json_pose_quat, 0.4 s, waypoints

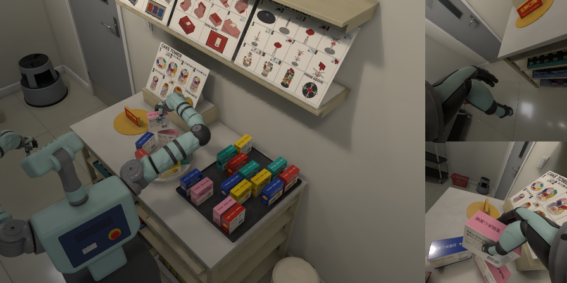R 453 -545 231, 13 38 -92, 94 -35 -1, 40, tips 13 11 105, 18 64 105, 4 65 105. L 668 36 161, 3 0 -100, -79 61 -2, 60, tips 12 -3 105, 17 -76 105, 4 -75 105. Base. Camera -836 104 1417, 57 -44 -69, -61 -79 1
{"right": {"position": [0.453, -0.545, 0.231], "rotation": [0.119, -0.804, -0.558, -0.166], "gripper": 0.040, "thumb": [0.013, 0.011, 0.105], "index": [0.018, 0.064, 0.105], "middle": [0.004, 0.065, 0.105]}, "left": {"position": [0.668, 0.036, 0.161], "rotation": [0.014, -0.440, 0.898, -0.006], "gripper": 0.060, "thumb": [0.012, -0.003, 0.105], "index": [0.017, -0.076, 0.105], "middle": [0.004, -0.075, 0.105]}, "base": [0.000, 0.000, 0.000]}

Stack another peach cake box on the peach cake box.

{"right": {"position": [0.470, -0.528, 0.232], "rotation": [0.129, -0.766, -0.608, -0.165], "gripper": 0.025, "thumb": [0.014, 0.026, 0.103], "index": [0.017, 0.055, 0.104], "middle": [0.004, 0.060, 0.104]}, "left": {"position": [0.668, 0.036, 0.162], "gripper": 0.061, "thumb": [0.013, -0.002, 0.105]}}
